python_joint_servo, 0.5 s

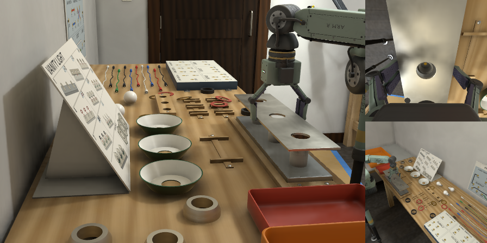R joints -82 108 69 131 62 93 45, 543 62 935, -1 0 -100, 99 -13 -1, 111. Torso joints 603. Base. Camera 1038 976 1253, -25 -92 -31, -97 26 1
arm.servo_j([-1.435, 1.893, 1.202, 2.288, 1.083, 1.626, 0.779])
arm.gripper.move(0.111)
torso.move(0.603)
base.move(0.000, 0.000, 0.000)

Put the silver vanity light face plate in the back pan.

arm.servo_j([-1.433, 1.859, 1.278, 2.338, 1.157, 1.578, 0.757])
arm.gripper.move(0.098)
